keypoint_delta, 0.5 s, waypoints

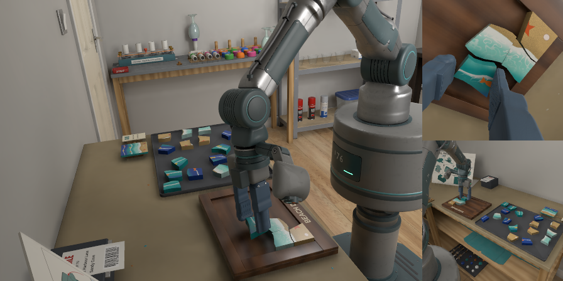R 69 463 608, 9 98 -15, 53 -18 -83, 47. Base. Camera 515, -3 40 92, 100 8 0

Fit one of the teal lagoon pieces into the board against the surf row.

R501512500502499496497500504 B500500500
